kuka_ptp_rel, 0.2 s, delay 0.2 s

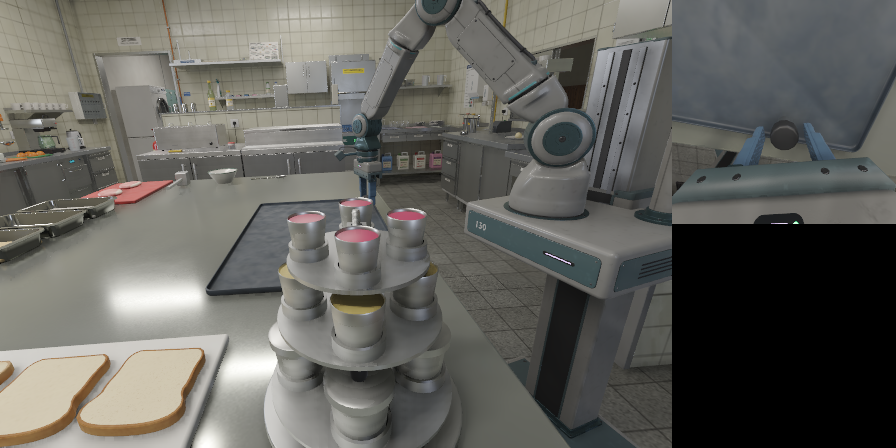R joints 43 35 -17 112 16 35 -71, 322 -395 897, 0 -1 -100, 1 -100 1, 54. Torso joints 545. Camera 728 522 1170, -29 -90 -33, -95 32 -5

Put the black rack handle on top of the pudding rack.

PTP_REL {A1 -0.01, A2 0.05, A3 0.01, A4 -0.03, A5 0.00, A6 0.01, A7 0.01}
GRIP(14.0)
